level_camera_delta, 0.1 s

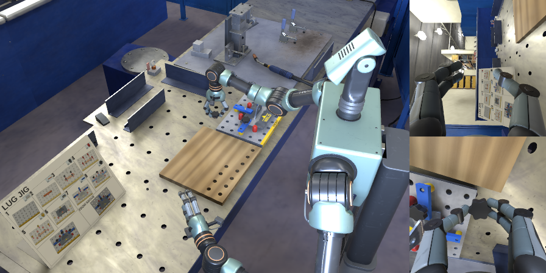R 20 1190 1476, 0 100 0, -98 0 21, 30, tips 0 -23 145, 12 24 146, -12 24 146. L -96 1027 817, -40 -2 92, -5 100 0, 55, tips 0 37 145, 12 -35 146, -12 -35 146. Base. Camera 1283, -2 67 74, 100 3 0

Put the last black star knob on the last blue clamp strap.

R549496535500467500485t500523490i500481493m500480493 L500500501500500500501i500500500m500500500 B500500500
